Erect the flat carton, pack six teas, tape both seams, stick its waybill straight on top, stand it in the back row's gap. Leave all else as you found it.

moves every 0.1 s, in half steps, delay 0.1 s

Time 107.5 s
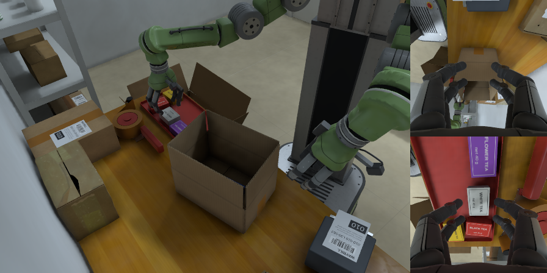C544 R453683480501600500419501441056t519464647i518536647m482536646r482464647e526620505 L545640360466591526440501420044t519530647i518470646m482470647r482531646e603612406

hold
R501498499
hold
hold
hold
R503528500499500501500
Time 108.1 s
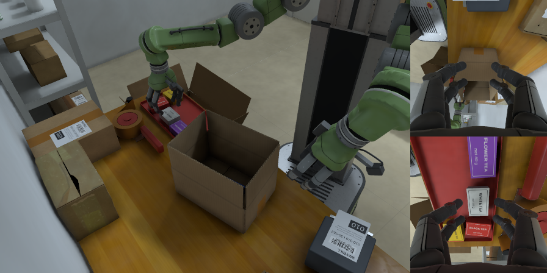C544 R453683480500600500419501441056t519464647i518536647m482536646r482464647e526620505 L545640360466591526440501420044t519530647i518470646m482470647r482531646e603612406

R503556497
R503558497
R501538499
R503520500
hold
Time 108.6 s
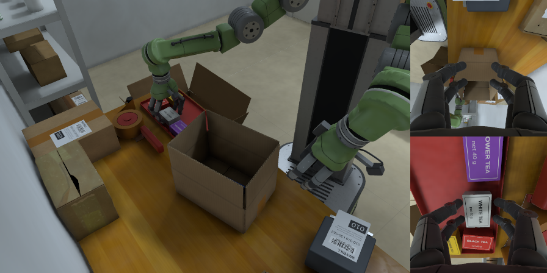C544 R453693479500600500419500441056t519464647i518536647m482536646r482464647e526623504 L545640360466591526440501420044t519530647i518470646m482470647r482531646e603612406

hold
Rt500503500i500497500m500498500r500503500
Rt500505500i500495500m500495500r500505500
Rt500505500
Rt500505500i500495500m500495500r500505500
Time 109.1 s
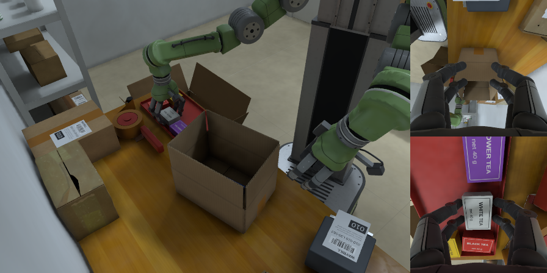C544 R454694479500600500419500441052t519466647i518534647m482534646r482466647e526624504 L545640360466591526440501420044t519530647i518470646m482470647r482531646e603612406

Rt500502499i500496499
Rt500505498i500491498m500492498r500508498
Rt500509498i500486497m500487497r500513497
Rr500513497
R501496501
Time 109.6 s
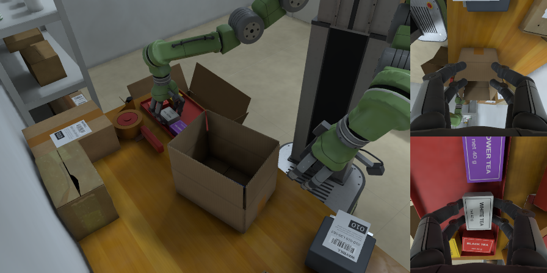C544 R454694479500600500419500441046t519469646i518530646m482531646r482469646e526624504 L545640360466591526440501420044t519530647i518470646m482470647r482531646e603612406

R501484501
R503468500
R504444496
R508426488
R515422473500498500500
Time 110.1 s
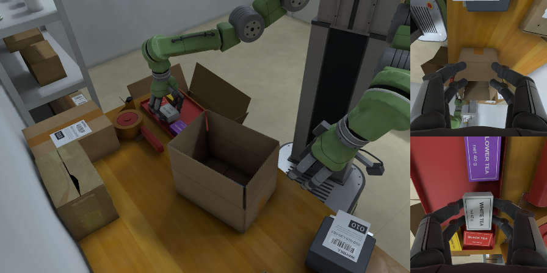C544 R454690479500600500419500441045t519469646i518530646m482530646r482469646e527622505 L545640360466591526440501420044t519530647i518470646m482470647r482531646e603612406

R521430460500496500500
R525434450500494500500
R527436445501494499500
R528436444501494499500
R528438444499494499500
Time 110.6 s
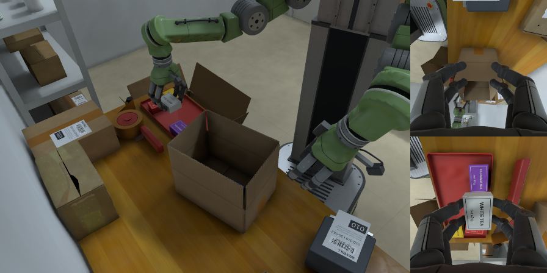C544 R459669468499600500422499438045t519469646i518530646m482530646r482469646e529614502 L545640360466591526440501420044t519530647i518470646m482470647r482531646e603612406

R529438443499494499500e496476477
R529436443499494499500e494480475
R528436444500494500500e492480473
R528438444500494500500e492478471
R529438443499494499500e491466469 Le499502499
